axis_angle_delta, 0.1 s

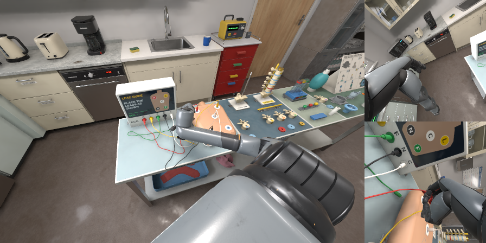R 520 -410 118, -3 -56 -82, 93 -31 18, 0, tips 17 39 107, 24 50 108, 6 44 72, -13 40 63. L 521 295 598, 0 0 -100, -100 0 0, 96, tips 17 13 122, 29 -106 123, 6 -107 125, -18 -107 121. Base. Head -36 47. Camera 114 -46 662, 55 -40 -74, -59 -81 0

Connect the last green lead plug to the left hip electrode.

right position: -0.1 0.4 -2.4; rotation: -0.93 0.28 0.22 8.7; thumb: 0.1 0.2 -0.1; index: 0.0 -0.2 -0.1; middle: 0.0 0.0 -0.2; ring: 0.0 0.1 -0.2
left position: 0.0 0.0 0.0
